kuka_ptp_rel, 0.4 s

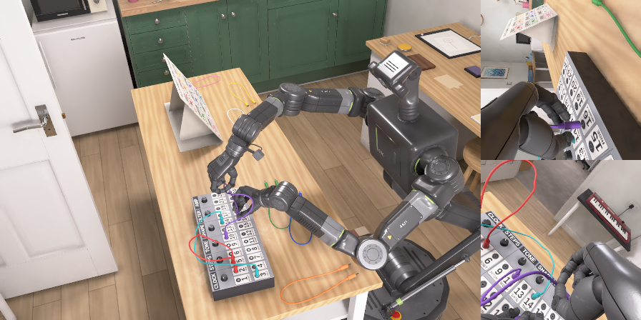R joints 116 6 -89 51 80 -71 37, 698 -2 205, -1 1 -100, 98 18 0, 0, tips 18 40 107, 19 51 108, 7 45 63, -10 43 56, -22 41 51. L joints 70 16 -44 85 -120 61 121, 656 -10 91, 67 -11 -74, 6 99 -9, 14, tips 15 -32 124, 24 -61 125, 6 -61 125, -10 -40 65, -22 -40 56. Torso joints 174. Base. Camera 915 1067 1213, -20 -75 -63, -95 30 -6

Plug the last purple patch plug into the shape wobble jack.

R: GRIP(0.5)
L: PTP_REL {A1 4.73, A2 -2.13, A3 -1.43, A4 -4.92, A5 2.08, A6 6.26, A7 -0.06}
L: GRIP(15.2)
L: SET_thumb({thumb_x -0.1, thumb_y -0.4, thumb_z 1.0})
L: SET_middle({middle_x -0.9, middle_y 1.4, middle_z 0.2})
L: SET_ring({ring_x 1.0, ring_y 0.3, ring_z 1.8})
L: SET_little({little_x -0.2, little_y 0.1, little_z 2.0})
